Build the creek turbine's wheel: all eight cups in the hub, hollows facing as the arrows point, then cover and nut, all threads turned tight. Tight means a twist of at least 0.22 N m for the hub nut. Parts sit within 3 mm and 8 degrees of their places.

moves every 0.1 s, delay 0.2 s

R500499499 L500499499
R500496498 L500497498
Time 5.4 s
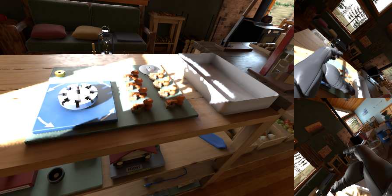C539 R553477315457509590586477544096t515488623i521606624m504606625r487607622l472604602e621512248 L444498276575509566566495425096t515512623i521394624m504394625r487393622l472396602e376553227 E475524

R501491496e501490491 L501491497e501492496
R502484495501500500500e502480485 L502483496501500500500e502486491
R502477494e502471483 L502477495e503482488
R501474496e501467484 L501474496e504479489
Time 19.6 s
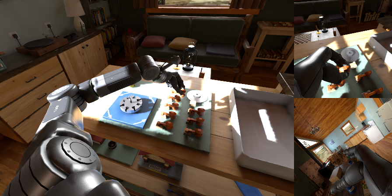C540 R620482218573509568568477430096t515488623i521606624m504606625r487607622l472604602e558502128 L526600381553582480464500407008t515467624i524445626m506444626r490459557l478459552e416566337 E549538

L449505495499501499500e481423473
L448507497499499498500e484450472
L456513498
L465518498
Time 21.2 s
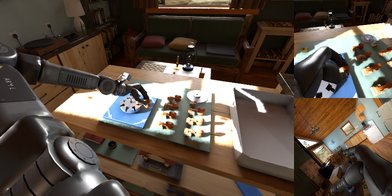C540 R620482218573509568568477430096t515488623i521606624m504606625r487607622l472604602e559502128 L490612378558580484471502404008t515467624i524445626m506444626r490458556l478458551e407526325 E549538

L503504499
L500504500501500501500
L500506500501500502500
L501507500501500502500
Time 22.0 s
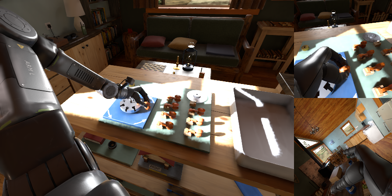C540 R620482218573509568568477430096t515488623i521606624m504606625r487607622l472604602e558502128 L491616378554583487473502404008t516467624i524445626m506444626r490458556l478458551e419518331 E549538

hold
hold
hold
hold
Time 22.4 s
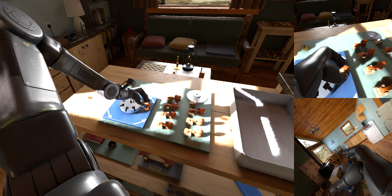C540 R619482218573509568568477430096t515488623i521606624m504606625r487607622l472604602e558502128 L491617378554583487473502404008t516467624i524445626m506444626r490458556l478458551e420518331 E549538

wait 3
L502500500t501486496i499507498m499507497r500499500
L502501500t500496499i500502499m500502499r500499500
Lt500501500i500499500m500499500r500501500
Lt500501500i500498500m500498500r500501500
Lt500501500i499498500m500498500
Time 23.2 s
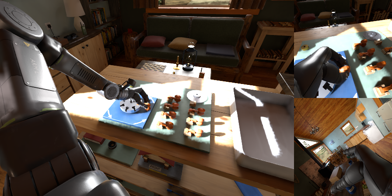C540 R620482218573509568568477430096t515488623i521606624m504606625r487607622l472604602e558502128 L491617378554583487473502404011t516469625i524443626m506443626r490458556l478458551e420518332 E549538

L501497500t500502500i500498500m500497500
L502485500t500506500i500492500m500493500r500500502l500501501
L506471498500500501500t500510500i500487500m500488500r500500504
L521467492500501501500t500507500r500501503l500502505
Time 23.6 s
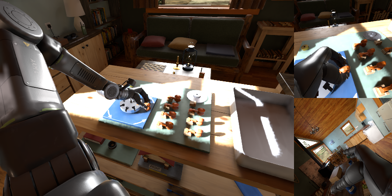C540 R620482218573509568568477430096t515488623i521606624m504606625r487607622l472604602e558502128 L491615378554583487473502404016t515471625i524440626m506439626r490458557l478459551e420517330 E549538

L538472484499503501500t500503500r500501506
L550485479499504502500i500498500l500501503
L553498479499504502500r500501504l501500502
L548510480499504501500r500500502l501500502
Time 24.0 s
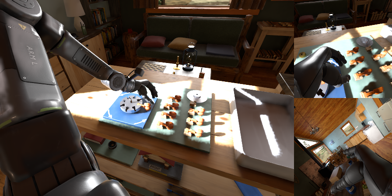C540 R620482218573509568568477430096t515488623i521606624m504606625r487607622l472604602e558502129 L507604371551584484469501405033t515477625i524429626m506429626r490459563l478461556e434503329 E549538

L537517484499504501500r500500502
L521521491l500500502e528511514
L509520497l500500502e510516514
L502513500e501512509
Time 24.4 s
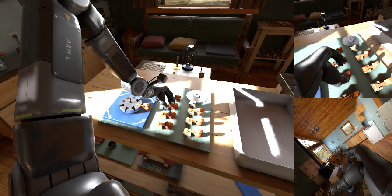C540 R620482218573509568568477430096t515488623i521606624m504606625r487607622l472604602e558502128 L520612365549585481465499406033t515477625i524429626m506429626r490460565l479461558e455503334 E549538

hold
hold
hold
L501507499t500496500i500504500m500504500
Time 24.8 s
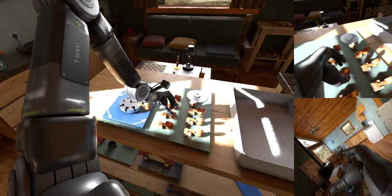C540 R619482218573509568568477430096t515488623i521606624m504606625r487607622l472604602e558502128 L520614365549585481465500406033t515477625i524429626m506429626r490460566l479461559e455506336 E549538

L500515500t500494500i500507500m500506500
L500517500t500494500
L501513501t500494500i500507500m500506500
L501507501t500495500i500507500m500506500
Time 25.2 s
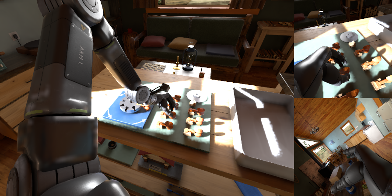C540 R619482218573509568568477430096t515488623i521606624m504606625r487607622l472604602e558502128 L520619365549585481465500406022t516472625i524436626m506435626r490460566l479461559e457509339 E549538

L500502500t499495500i500507500m500506500
Lt499495499i500507499m500506499
Lt500494499i500507499m500506499
Lt500498499i500502499m500501499
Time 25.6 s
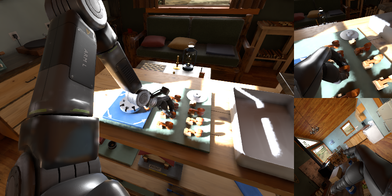C540 R619482218573509568568477430096t515488623i521606624m504606625r487607622l472604602e558502128 L520620365549585481465500406011t515468625i524443626m506441626r490460566l479461559e458511340 E549538

Lt501491497i499504498m500503498l500500499
Lt502484495i498507497m499506497r500500497l500500497
Lt503479493i498510497m499509496l501500497
hold
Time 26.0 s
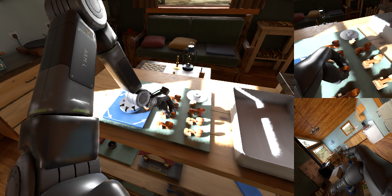C540 R619482218573509568568477430096t515488623i521606624m504606625r487607622l472604602e558502128 L520620365549585481465500406009t515467624i524443625m506442625r490460565l479461558e458511340 E549538

L501498500i498510496r500500497l501499498
L501489500t502481493l500500498
L499478501500502500500i497510496r500500497l500500498
L494467501500509499500r500500497l500500498
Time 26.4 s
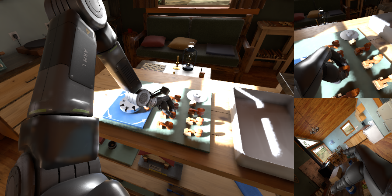C540 R619482218573509568568477430096t515488623i521606624m504606625r487607622l472604602e558502128 L520619365549585481465500406008t515466624i524444626m506442625r490460561l479460555e457509339 E549538

L488461501499514498500
L482470502499514498500r500499497l500499498
L480482503500512499500
L481490503499510500500e438549490
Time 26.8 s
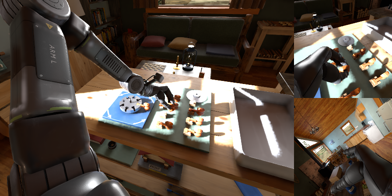C540 R620482218573509568568477430096t515488623i521606624m504606625r487607622l472604602e558502128 L515604365547584472448500414008t515466624i524443626m506442625r491459558l479460553e430512333 E549538

L483490502499510500500i498511496r499499499l500499499
L483491501499511499500
L480494500499512499500
L476496500499513499500r500499499l500499499
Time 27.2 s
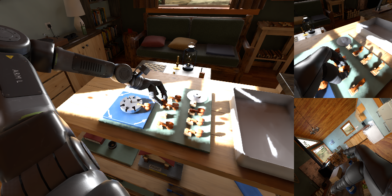C540 R620482218573509568568477430096t515488623i521606624m504606625r487607622l472604602e558502128 L506601366543583464436500423008t515466624i524443626m506442625r490458557l478459552e408532328 E549538

L473497501499513499500
L466500502499516499500
L458505503499520499500
L461513503498520499500
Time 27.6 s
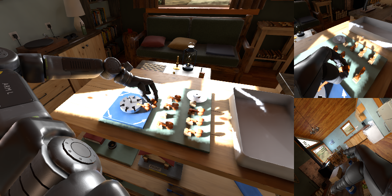C540 R620482218573509568568477430096t515488623i521606624m504606625r487607622l472604602e558502128 L494600366537582455423500436008t515466624i524443626m506442625r490458556l478458551e402538325 E549538

L469520502498518499500
L481523501499513500500
L491522501
L498514500500502501500
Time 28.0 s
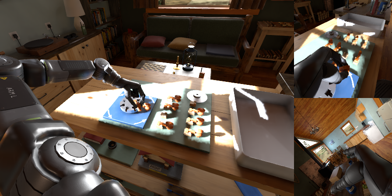C540 R620482218573509568568476430096t515488623i521606624m504606625r487607622l472604602e559502128 L480609366526580445409500458008t515466624i524443626m506442625r490458556l478458551e403543326 E549538

L501505500
hold
hold
L502501500500497500500
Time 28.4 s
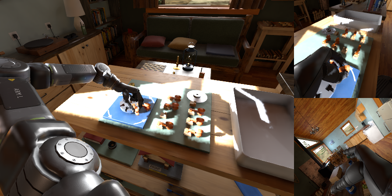C540 R620482218573509568568477430096t515488623i521606624m504606625r487607622l472604602e558502128 L479612366525580445409500459008t515466624i524443626m506442625r490458556l478458551e403545327 E549538

L502503499499495499500
L502503499499496499500
L502502500
L502503500501499500500
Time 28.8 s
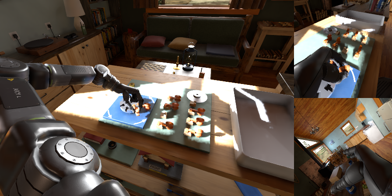C540 R620482218573509568568477430096t515488623i521606624m504606625r487607622l472604602e559502128 L480613366528579446411501454008t515466624i524443626m506442625r490458556l478458551e403544327 E549538

L501505500502500501500
L501506499502500501500
L502506500502500501500
L502505500502500501500
